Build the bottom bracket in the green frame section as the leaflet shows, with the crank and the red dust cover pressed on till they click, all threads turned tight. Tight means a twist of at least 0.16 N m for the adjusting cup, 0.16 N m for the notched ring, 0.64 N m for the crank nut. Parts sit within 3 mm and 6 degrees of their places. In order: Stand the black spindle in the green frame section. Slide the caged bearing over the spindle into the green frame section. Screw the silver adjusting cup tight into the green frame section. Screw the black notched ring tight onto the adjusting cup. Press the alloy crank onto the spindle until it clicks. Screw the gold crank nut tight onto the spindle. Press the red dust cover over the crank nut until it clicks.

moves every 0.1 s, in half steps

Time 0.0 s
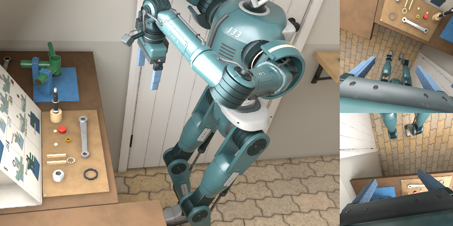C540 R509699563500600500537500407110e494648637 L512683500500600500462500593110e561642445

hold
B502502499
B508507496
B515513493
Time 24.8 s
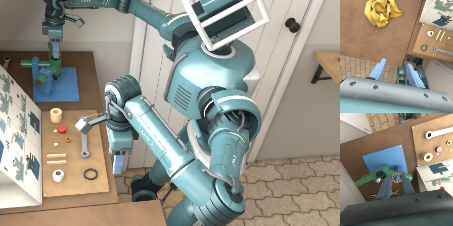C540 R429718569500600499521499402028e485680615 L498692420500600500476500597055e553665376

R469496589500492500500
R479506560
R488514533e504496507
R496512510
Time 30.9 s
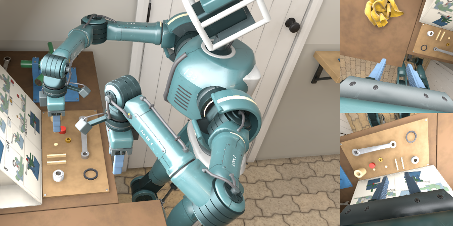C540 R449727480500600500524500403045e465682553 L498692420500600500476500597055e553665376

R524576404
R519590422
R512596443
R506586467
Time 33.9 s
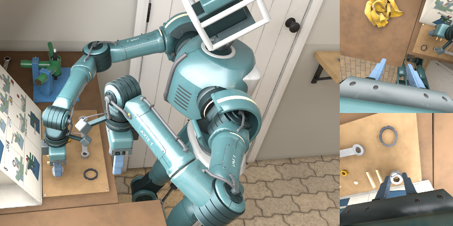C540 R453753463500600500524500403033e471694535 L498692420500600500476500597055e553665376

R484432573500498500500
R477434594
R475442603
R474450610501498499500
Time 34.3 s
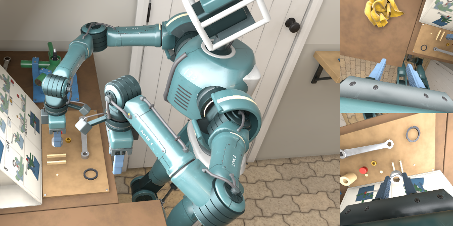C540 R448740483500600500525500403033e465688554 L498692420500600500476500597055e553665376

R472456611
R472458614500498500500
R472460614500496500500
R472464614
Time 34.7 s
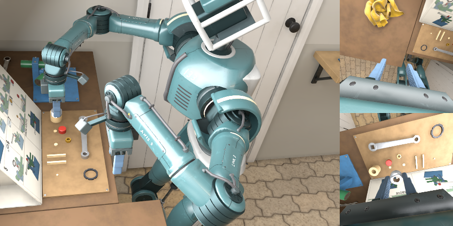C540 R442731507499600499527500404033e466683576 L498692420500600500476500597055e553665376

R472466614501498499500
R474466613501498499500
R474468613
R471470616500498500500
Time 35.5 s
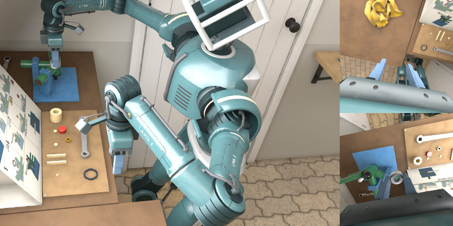C540 R431718557500600499530499405033e480679610 L498692420500600500476500597055e553665376

R472476614503498500500
R474482604500498500500
R477488591500498500500
R486498561
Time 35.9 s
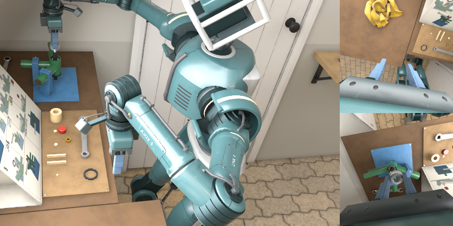C540 R426715578500600499531499405033e487677617 L498692420500600500476500597055e553665376

R492508531
R496508510
R499504504
R500500500
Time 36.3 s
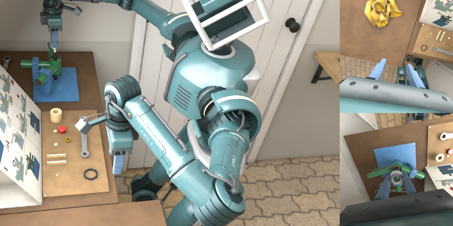C540 R425717580500600500532500405033e488678618 L498692420500600500476500597055e553665376

hold
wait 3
R501500499
R501504499
R501508499
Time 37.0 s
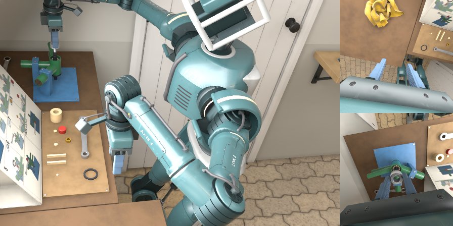C540 R425717580500600500532500405033e488678618 L498692420500600500476500597055e553665376

R500510500
R500510500
R500512500
R500512500
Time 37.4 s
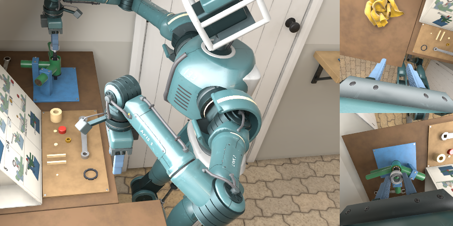C540 R425719580500600500532500405033e488679618 L498692420500600500476500597055e553665376

R500512500
R500510500
R500510500
R500512500
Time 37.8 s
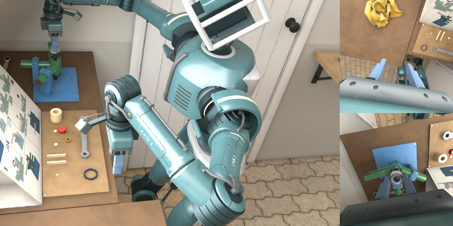C540 R425722580500600500531500405033e488679619 L498692420500600500476500597055e553665376

R500512500
R500512500
R500510500
R500510500
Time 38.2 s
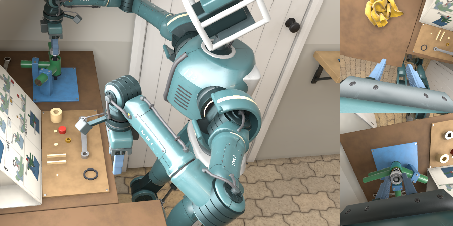C540 R425724580500600500531500405033e489680619 L498692420500600500476500597055e553665376

R500510500
R501512499
R501512499
R500510500
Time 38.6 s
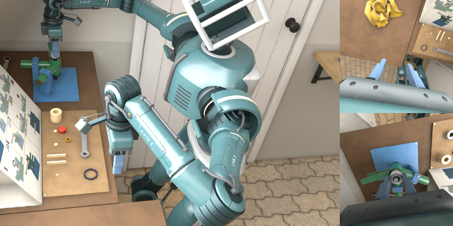C540 R425727580500600500531500405033e489681619 L498692420500600500476500597055e553665376

R500510500
R500510500
R500510500
R500508500
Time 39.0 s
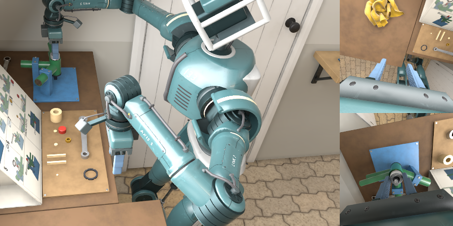C540 R425729580500600500531500405033e489682619 L498692420500600500476500597055e553665376

R500508500
R500506500
R501504499
hold
R500500500
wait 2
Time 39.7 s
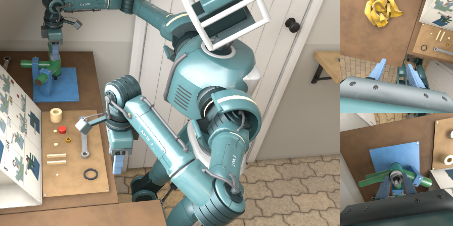C540 R425730580500600500531500405033e489682619 L498692420500600500476500597055e553665376

hold
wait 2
R501500499500548500500
R501500499500598500500
R501500499500618500500
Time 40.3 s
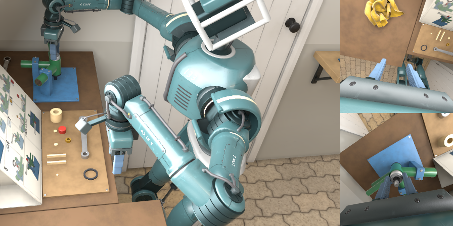C540 R425730580500600500487500401033e489682619 L498692420500600500476500597055e553665376

R501500499500620500500
R501500499501622499500
R501500499501622499500
R501500499503622500500
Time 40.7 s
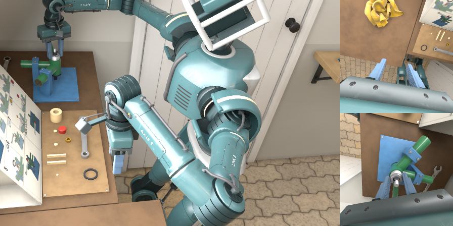C540 R425730580500600499415499448033e489683619 L498692420500600500476500597055e553665376

R501500499501620499500e500496500
R501500499501620499500
R501500499500620500500
R501500499500622500500
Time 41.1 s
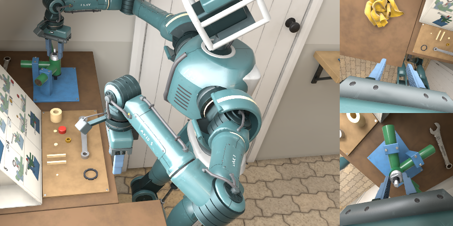C540 R425730580499600500405500532033e489683619 L498692420500600500476500597055e553664376

R501502499500622500500
R501502499500620500500
R503502497500620500500
R503502497500622500500e501498501
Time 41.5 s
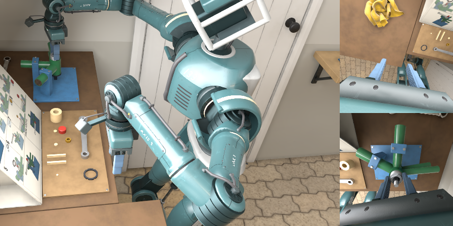C540 R425730580500600500465500594033e489684619 L498692420500600500476500597055e553664376

R503502497500622500500
R503502497501620499500
R503502497501620499500
R503502497500620500500
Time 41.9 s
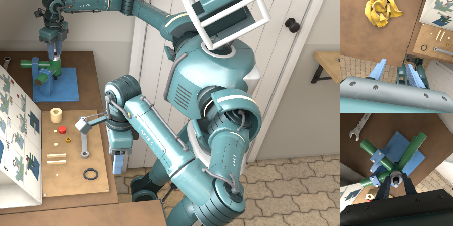C540 R425730580500600500550500586033e489684619 L498692420500600500476500597055e553664376

R503502497500622500500
R503502497501620499500
R503502497499620499500e500498500
R503502497499622499500
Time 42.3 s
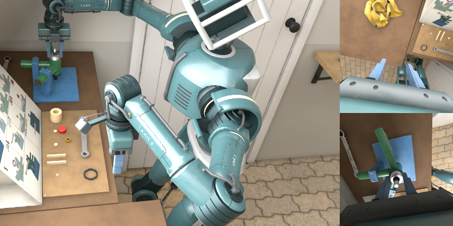C540 R425730580500600500599500516033e489684619 L498692420500600500476500597055e553664376

R503502497500620500500
R503502497500620500500
R501502499500612500500
R501502499500572500500
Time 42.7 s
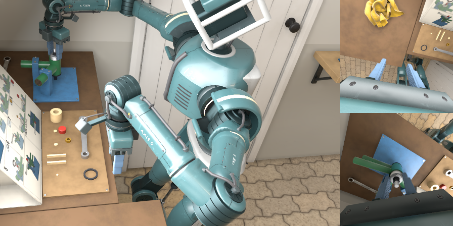C540 R425730580500600500579500439033e489684619 L498692420500600500476500597055e553664376

hold
hold
R500502497500500500500
hold
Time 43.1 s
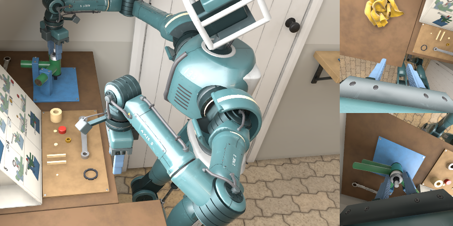C540 R425730580500600500575500434033e489684619 L498692420500600500476500597055e553664376

hold
R500500500500500500500
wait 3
R500500500500500500510
R500500500500500500508
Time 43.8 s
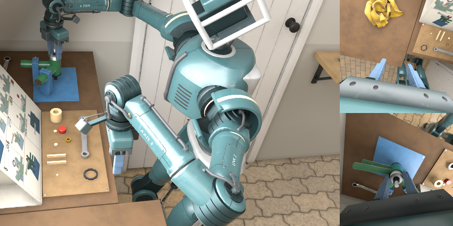C540 R425730580500600500575500434039e489685619 L498692420500600500476500597055e553664376

hold
hold
R500500500500496500500
R500500500500458500500
R501502499500412500500
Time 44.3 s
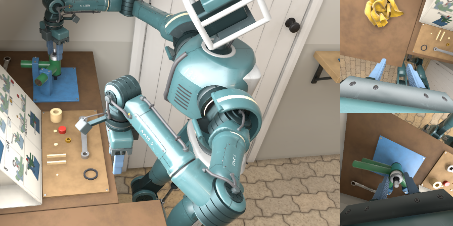C540 R425730580500600500582500443041e489685619 L498692420500600500476500597055e553664376

R501502499500388500500
R501500499499382499500
R500500500499380499500
R500500500500380500500
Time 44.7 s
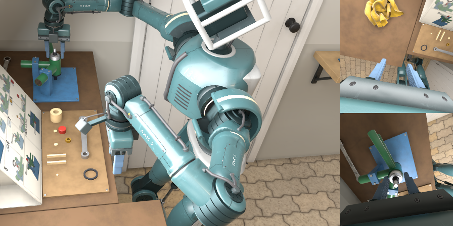C540 R425731580500600500597500524041e489685619 L498692420500600500476500597055e553664376

R500500500500380500500
R500500500500380500500
R500500500500380500500
R500500500499380501500e503494503
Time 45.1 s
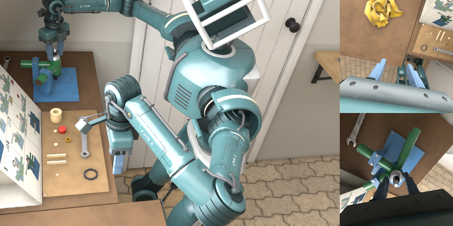C540 R425731580500600500543500590041e489685619 L498692420500600500476500597055e553664376

R500500500499380499500
R500500500499380499500
R500500500500380500500
R500500500499380501500
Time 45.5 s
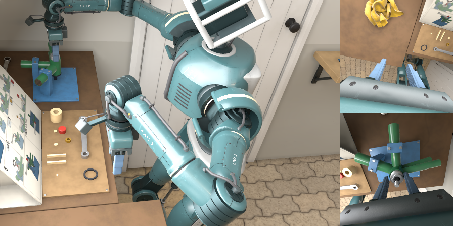C540 R425731580500600500458500591041e489684619 L498693420500600500476500597055e553664376

R500500500500380500500
R500500500500380500500
R500500500500380500500
R500500500499380499500e499490501
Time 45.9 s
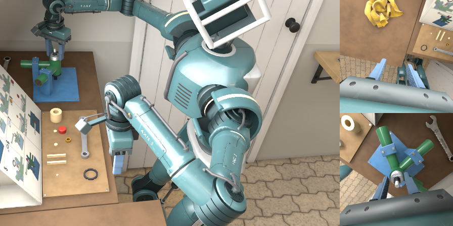C540 R425731580500600500403500525041e489684619 L498692420500600500476500597055e553664376

R500500500499380499500
R499498501500384500460
R500498500500420500500
R500500500500466500500
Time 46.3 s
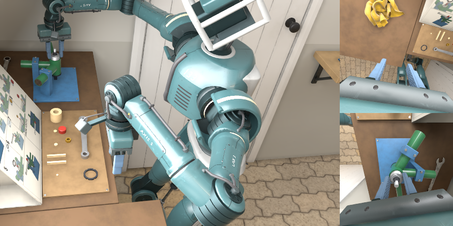C540 R425730580500600500413500451034e489683619 L498692420500600500476500597055e553665376

hold
R501500499500502500500
R501502499500540500500
R501502499500586500500
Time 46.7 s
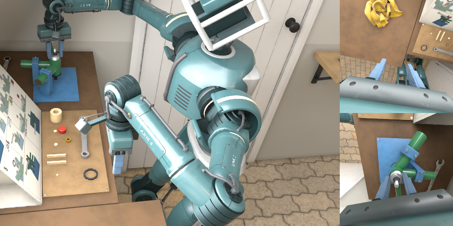C540 R425730580500600500409500458033e489683619 L498692420500600500476500597055e553665376

R501502499500614500500
R501502499500620500500
R503502500500620500500
R503502500500622500500
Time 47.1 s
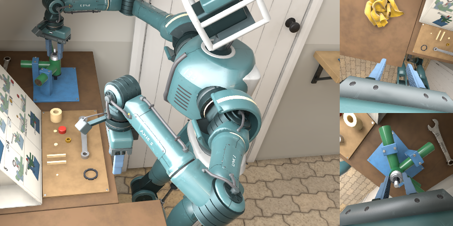C540 R425730580500600500408500539033e489684619 L498692420500600500476500597055e553665376

R503502500500622500500
R503502500500622500500
R503502500501622499500e499496499
R504502498501622499500
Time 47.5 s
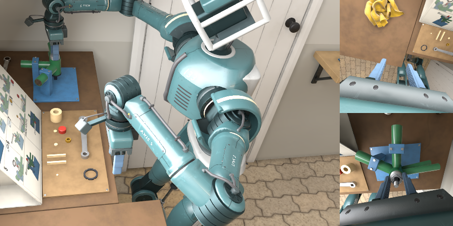C540 R425731580500600500472500596033e489684619 L498692420500600500476500597055e553664376

R504502498501622499500
R504502498501620499500
R504502498501620499500
R504502498501622499500
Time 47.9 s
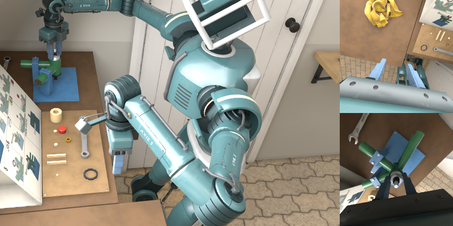C540 R425731580500600500556500583033e489684619 L498692420500600500476500597055e553664376

R503502497501622499500
R503502497501622499500
R503502497501622499500e500496500
R503502497501620499500
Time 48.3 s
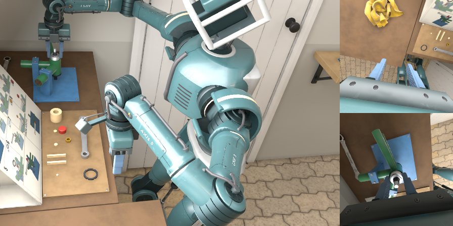C540 R425731580499600500599501510033e489684619 L498692420500600500476500597055e553664376

R503502497500622500500
R503502497500620500500
R501502496499582499500
R501502496499534499500
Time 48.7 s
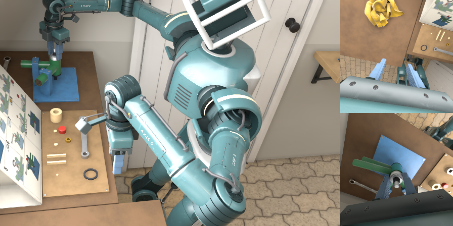C540 R425731580500600500578500438033e489685619 L498692420500600500476500597055e553664376

R501502496500508500500
hold
hold
R500500500
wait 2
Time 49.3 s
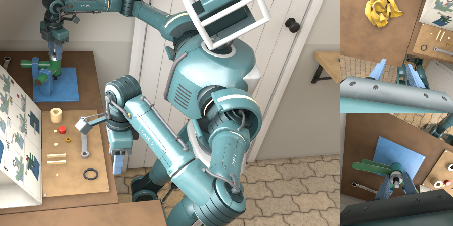C540 R425731580500600500576500435033e489685619 L498692420500600500476500597055e553664376

hold
R500500500500500500510
R500500500500500500508
hold
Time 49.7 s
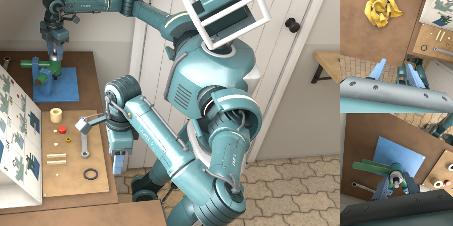C540 R425731580500600500576500435041e489685619 L498692420500600500476500597055e553664376

R501500499500470500500
R500500497499422499500
R500502497499392499500
R500502500500382500500
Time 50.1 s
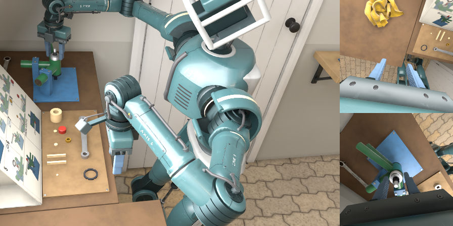C540 R425731580500600500599500488041e489685619 L498692420500600500476500597055e553664376

R500500500500380500500
R500500500500380500500
R500500500500380500500
R500500500500380500500
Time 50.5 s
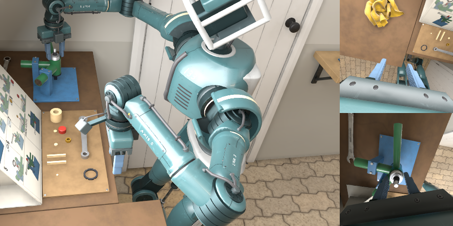C540 R425731580500600500573500569041e489685619 L498692420500600500476500597055e553664376

R500500500500380500500
R500500500499380499500e503494503
R500500500499380499500
R500498500500380500500
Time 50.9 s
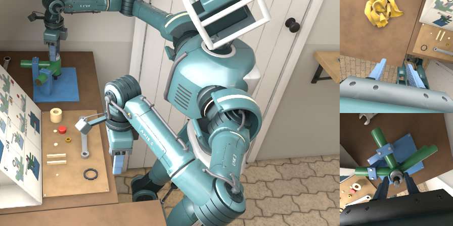C540 R425731580500600500493500600041e489684619 L498692420500600500476500597055e553664376

R500500500500380500500
R500500500499380499500
R500502500499380499500
R500500500499380501500
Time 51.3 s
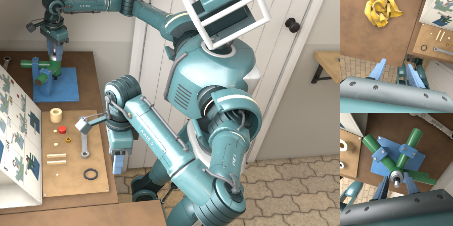C540 R425731580500600500419500558041e489684619 L498692420500600500476500597055e553664376

R500500500499380501500
R500500500500380500500e503494503
R500500500500380500500
R500500500499382499460
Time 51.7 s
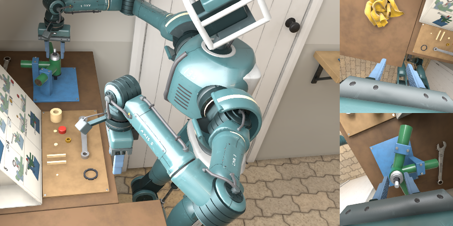C540 R425731580499600500403499475040e489683619 L498692420500600500476500597055e553664376

R500500500499412499500
R500500500500456500500
hold
hold
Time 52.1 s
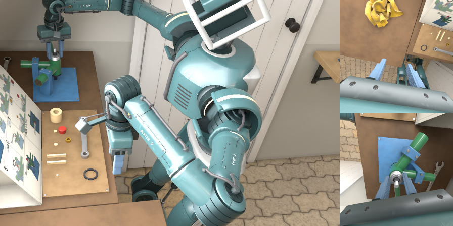C540 R425731580500600500415500447033e489683619 L498692420500600500476500597055e553664376

R501500499500532500500
R501500499500580500500
R501500499501610499500
R501500499501620499500
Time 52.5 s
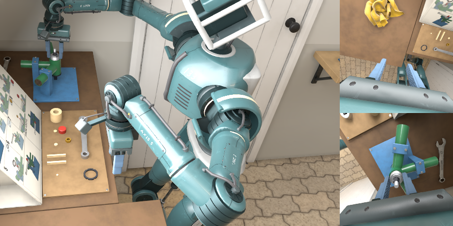C540 R425731580500600500400500503033e489684619 L498692420500600500476500597055e553664376

R503500500500622500500e501498501
R503500500500622500500
R503500500501622499500
R503500500501622499500
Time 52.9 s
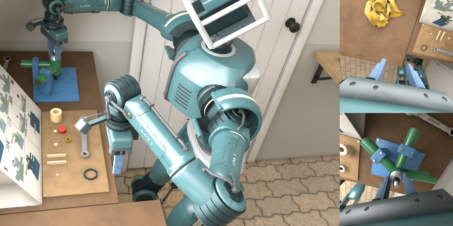C540 R425731580500600500439500579033e489684619 L498692420500600500476500597055e553664376

R503500500500622500500
R504500498501620499500
R504500498501622499500e501498501
R504500498501622499500
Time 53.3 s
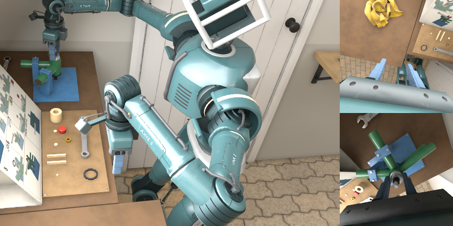C540 R425731580499600500522500598033e489684619 L498693420500600500476500597055e553664376

R504500498501622499500
R504500498501622499500
R503500497501620499500
R503500497501620499500
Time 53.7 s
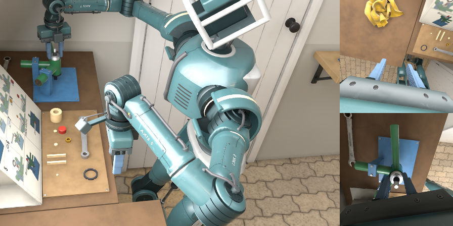C540 R425731580499600500589500545033e489685619 L498692420500600500476500597055e553664376

R503500497501620499500
R503500497500620500500e501498501
R503500497500622500500
R503502497499622499500
